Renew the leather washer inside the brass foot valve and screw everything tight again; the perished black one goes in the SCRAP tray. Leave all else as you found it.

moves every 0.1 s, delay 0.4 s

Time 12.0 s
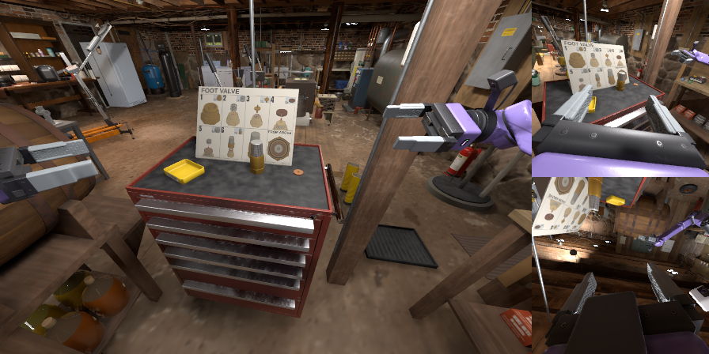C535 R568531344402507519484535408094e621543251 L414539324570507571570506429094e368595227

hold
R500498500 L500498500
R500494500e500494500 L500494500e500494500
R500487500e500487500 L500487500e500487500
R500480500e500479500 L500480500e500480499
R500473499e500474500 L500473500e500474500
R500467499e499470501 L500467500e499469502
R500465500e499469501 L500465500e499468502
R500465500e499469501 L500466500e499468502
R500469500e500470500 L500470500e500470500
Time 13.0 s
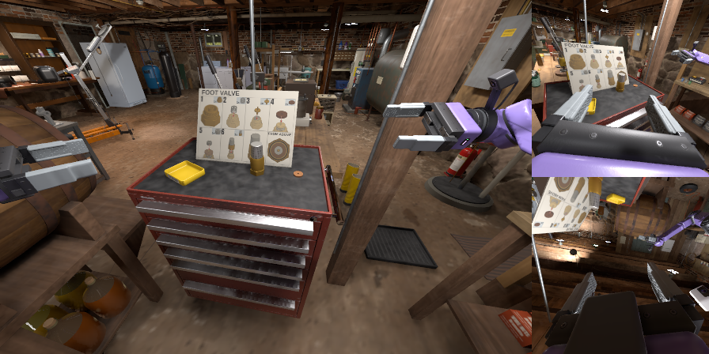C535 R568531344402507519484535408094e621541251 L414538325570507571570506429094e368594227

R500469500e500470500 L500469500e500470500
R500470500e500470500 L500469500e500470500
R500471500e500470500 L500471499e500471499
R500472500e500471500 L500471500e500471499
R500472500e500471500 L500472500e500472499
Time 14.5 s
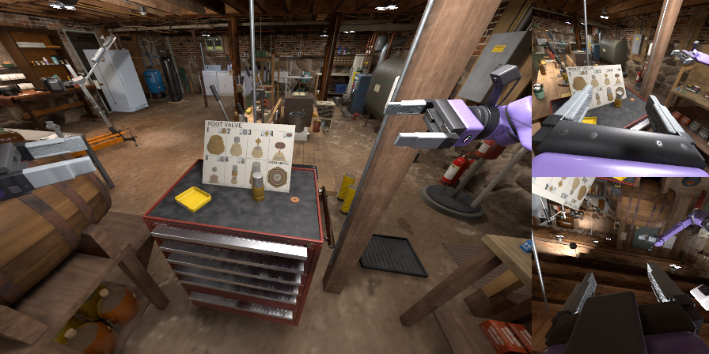C535 R568529344402507519484535408094e621541252 L414537325571507571570506429094e368593228

hold
hold
hold
R500499500
L500499499
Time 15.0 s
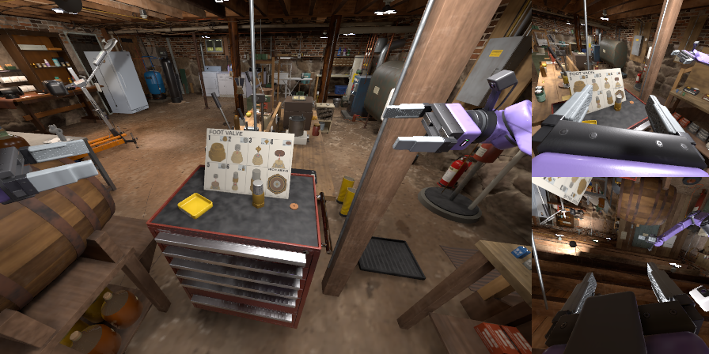C535 R568531344402507519484535408094e621543251 L414539325570507571570506429094e368595227

R500500500
R495504500500499497500
R486511500501498492500
R474522499502496485500e494493505
R462534498504495477500e491490508
R452546496507492469500e487488510
R447557494510490461500e483484513
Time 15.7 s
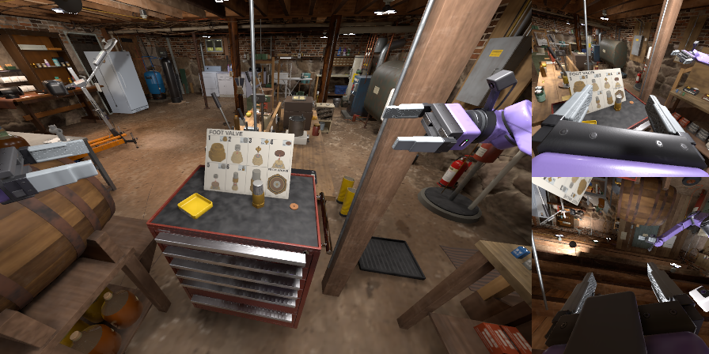C535 R568531344402508519485535408094e621542251 L414539324570507571570506429094e368595227

R446564492514487456500e479482515
R449568491518484452500e476480516
R455568492522481450500e474480517
R461564494525478450500e471480518
R466557497528475451500e470482517
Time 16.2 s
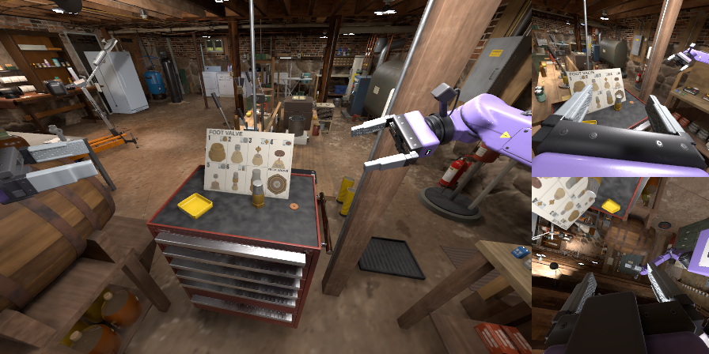C535 R550549343412546511512545411094e616537256 L414539324570507571570506429094e368595227

R469549499530474454500e470483516
R471539501530472459500e471485514
R472529502529473464500e474487513
R473520503526474470500e476490511
R476514502522478476500e480492509
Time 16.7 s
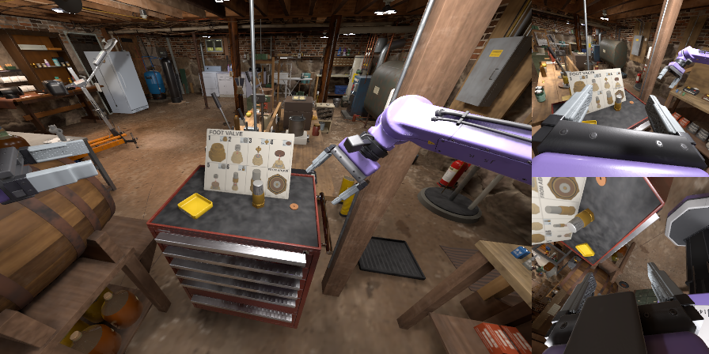C535 R535572341450586513561546435094e607531261 L414539324570507571570506429094e368595227

R480509502517482483500e485495506
R486505501511488489500e490496504
R493502501506493494500
hold
hold
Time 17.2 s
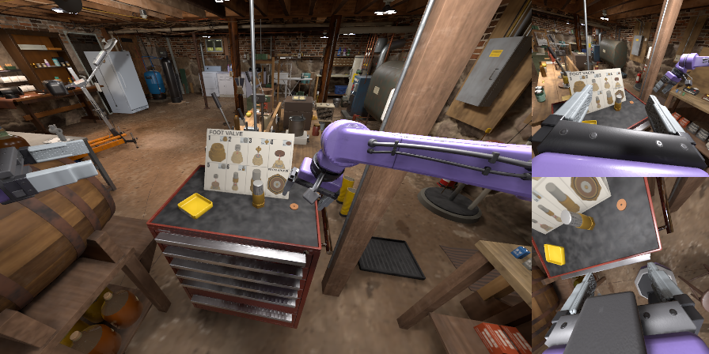C535 R524583341484592536594525479094e596526267 L414539324570507571570506429094e368595227

R500500500
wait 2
B503500502
B514500509
B530501520
B545501530
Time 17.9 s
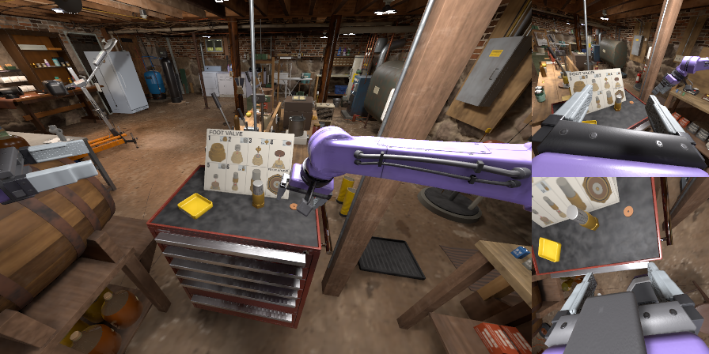C535 R522584342486591540597521486094e594526267 L414539324570507571570506429094e368595227

B555502536
R498503506 L499503507 B560502537
B558502537
B549501531
R500498496 B534501523
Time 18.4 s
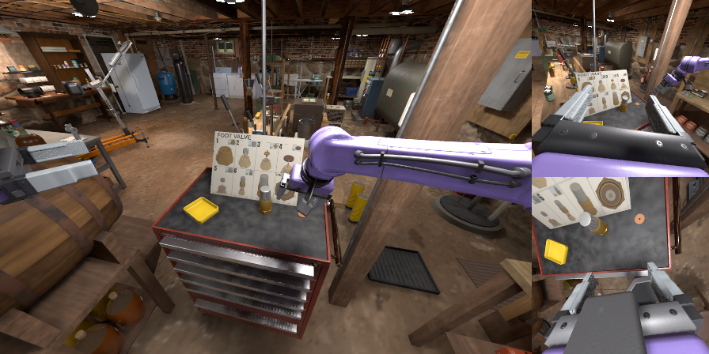C534 R522583342486591540597521486094e595526265 L414539325570507571570507429094e368595227

B517500512
R502497495
R502497494
hold
L501500501
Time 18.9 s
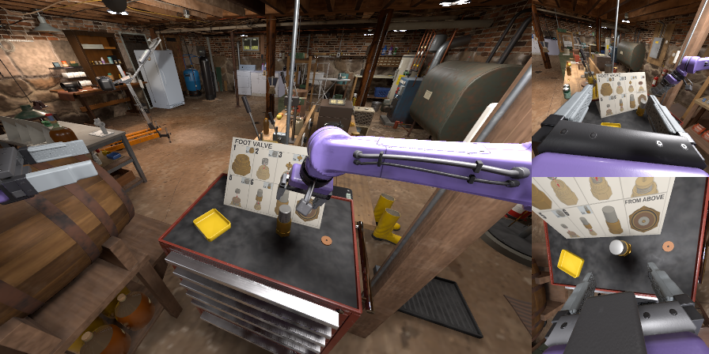C535 R521584341486591539597521486094e594525264 L414539324571507571570506429094e369595225

hold
hold
hold
hold
R500502501498505501476 L504503500
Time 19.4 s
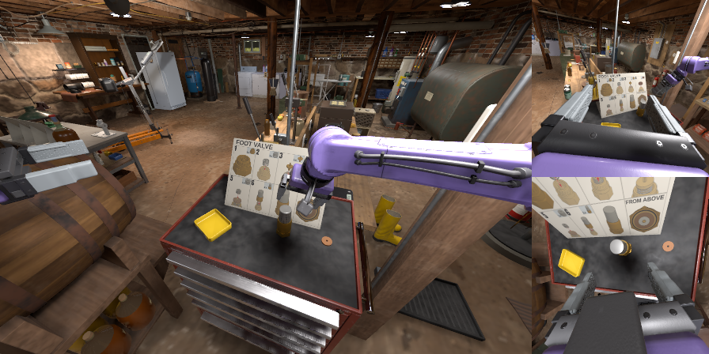C535 R522584342486591540597521486094e594525268 L414539324570507571570507429094e368595227

R499506505494511503500 L509509504499501501500
R497512511488523506500 L518519508498502502500
R495517516483535508500e468498518 L527527510497504504500
R494522521478548508500e455500525 L537536513497505505500
R493526524476556507500e447506530 L544543515496507506500
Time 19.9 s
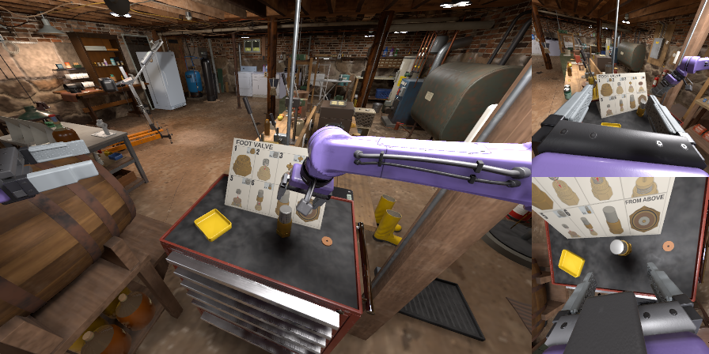C535 R522584342487591539596521484076e594525268 L414539325570507571570507429094e368595228

R492529526477558505500e443512532 L549548517495507506500
R492531525479555502500e445519532 L550550518495508506500
R493530522484545500500 L551550517495508506500
R494528519488535499500 L552550516496508506500
R495522514492524499500 L552550516496508506500
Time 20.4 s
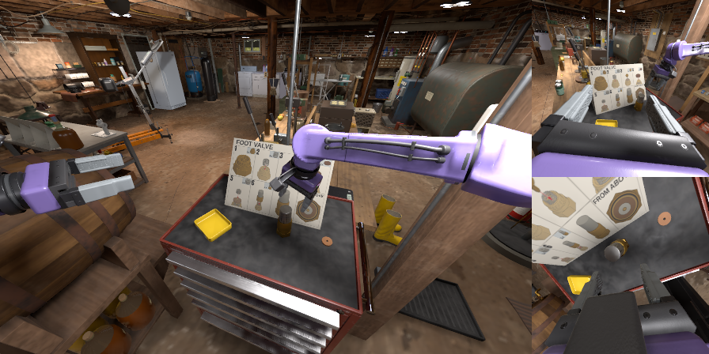C535 R520591349494598520571518432070e581525275 L426551329574514566566507425094e368594228

R497517510495515499500 L552550516496508506500
L552550516496508505500
L551550516496508505500
L551550517496509504500
L551550517496509504500
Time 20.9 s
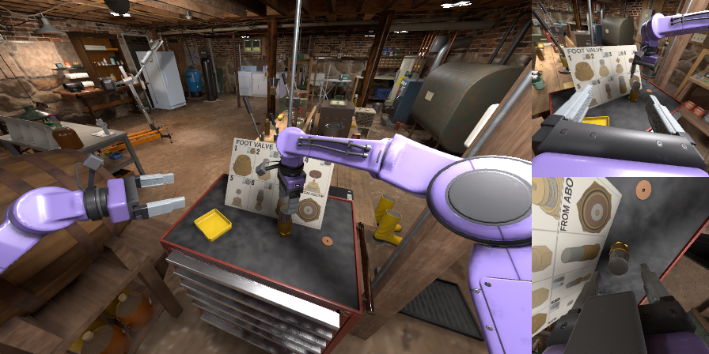C535 R517602356500600501524501403070e563533285 L446571336579524556556508418094e367587234

L551551517496509504500
L551551518496508504500e523481560
L551550518496509504500e526496560
L552550517496509503500e529514560
L552549516497509503500e531524556
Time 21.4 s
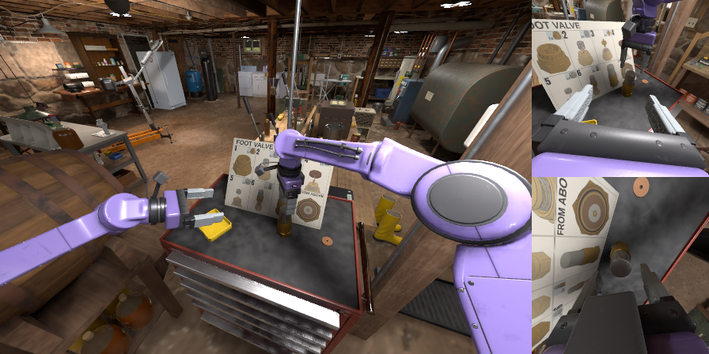C535 R517604357500600500520500402070e561535287 L468592343584532544544506411094e369568254

L551548516497509502500e534531553
L547547515497508502500
L542545513497508501500
L534540510498506501500
L526534507499505500500e522527520
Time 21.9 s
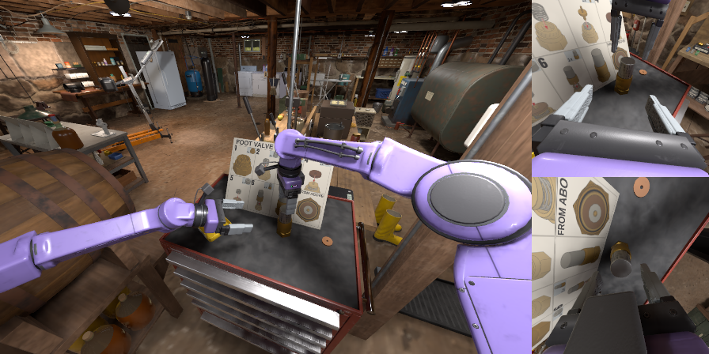C535 R517603357500600500520500402070e561535287 L488611349587539531533503406094e380571277

L517525505e515522512
L511518503500502500500e510518507
hold
hold
hold
